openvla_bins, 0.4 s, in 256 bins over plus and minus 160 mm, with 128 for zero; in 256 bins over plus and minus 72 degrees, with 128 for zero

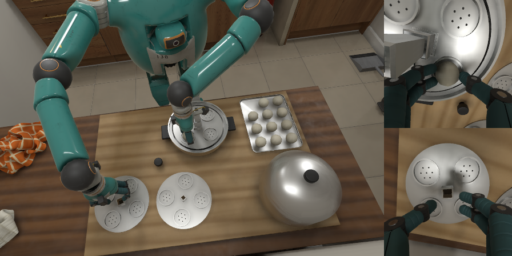R -246 224 727, 7 50 87, 91 -38 15, 35, tips 0 -26 145, 12 26 147, -12 25 146. L -17 24 821, 7 50 86, 27 82 -50, 33, tips 0 26 145, 12 -25 146, -12 -24 146. Base. Camera 805, -7 -50 -86

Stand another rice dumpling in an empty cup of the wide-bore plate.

128 128 128 128 128 128 70 128 128 128 128 128 128 128 128 128 127 124 121 128 128 128 93 128 132 128 128 125 128 128 124 128 128 128 128
